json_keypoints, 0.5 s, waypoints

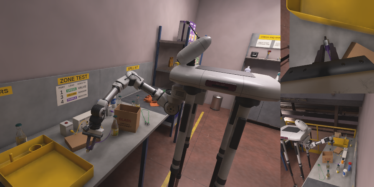R 573 461 939, 2 29 -96, 92 36 13, 18. Base. Camera -13 1025 1562, 43 -85 -32, -88 -48 9
{"arm": {"points": [570.2, 427.0, 1053.6, 555.6, 454.7, 936.2, 590.4, 468.2, 941.1]}, "base": [0.0, 0.0, 0.000]}

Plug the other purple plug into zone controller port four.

{"arm": {"points": [587.8, 373.8, 1094.1, 607.6, 392.8, 976.9, 612.9, 411.3, 982.4]}, "base": [0.1, 0.0, 0.000]}
